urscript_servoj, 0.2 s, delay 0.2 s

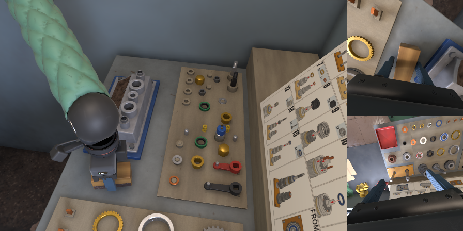R joints 108 42 -88 118 -72 97 -103, 633 -105 401, 0 0 -100, 0 100 0, 110. L joints 96 76 -119 126 76 -70 62, 558 415 22, 0 0 -100, -18 98 0, 56. Torso joints 667. Base. Camera 710 112 601, -2 65 -76, 100 6 2
servoj([1.8885, 0.7406, -1.5291, 2.0519, -1.2490, 1.6851, -1.8062]) # right
rq_move(0) # right
servoj([1.6739, 1.3276, -2.0766, 2.2022, 1.3349, -1.2285, 1.0906]) # left
rq_move(124) # left
set_torso([0.667])
set_base([0.000, 0.000, 0.0000])

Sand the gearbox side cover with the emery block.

servoj([1.8889, 0.7399, -1.5289, 2.0508, -1.2483, 1.6857, -1.8064]) # right
servoj([1.6758, 1.3281, -2.0788, 2.2012, 1.3376, -1.2277, 1.0883]) # left
rq_move(217) # left
set_base([0.000, 0.000, -0.0001])
